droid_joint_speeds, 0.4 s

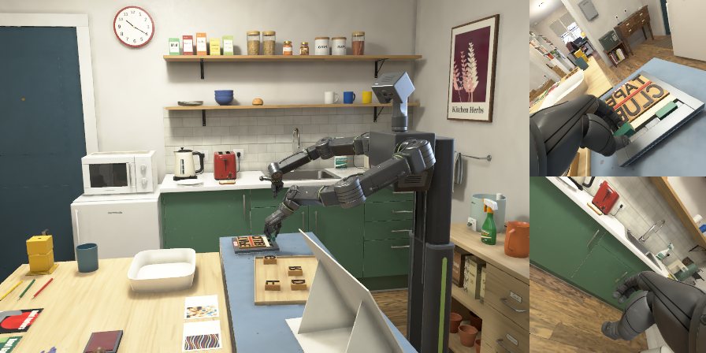R joints 80 66 -109 57 56 -74 111, 455 -683 93, -4 -13 -99, -25 -96 14, 38, tips 13 14 104, 20 64 105, 5 64 105, -9 34 55, -18 33 50. L joints 68 15 -91 82 35 -62 81, 581 -35 66, -1 -15 -99, -100 3 1, 8, tips 13 -29 104, 19 -50 105, 5 -50 105, -8 -36 47, -18 -35 43. Torso joints 811. Base. Camera 877 1715 610, -15 -98 -16, -99 15 -1

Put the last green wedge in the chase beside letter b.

[0.00, 0.00, 0.00, 0.00, 0.00, 0.00, 0.00, 0.53, 0.000, 0.000, 0.000, 0.000, 0.000, 0.000, 0.000, 0.000, 0.000, 0.000, 0.000, 0.000, 0.000, 0.000, 0.000, -0.01, -0.03, 0.01, -0.04, 0.00, 0.01, -0.01, 1.00, -0.003, -0.001, 0.000, 0.000, 0.000, 0.000, 0.000, 0.000, 0.000, 0.000, 0.000, 0.000, 0.000, 0.000, 0.000, 0.000, 0.000, 0.000, 0.000]
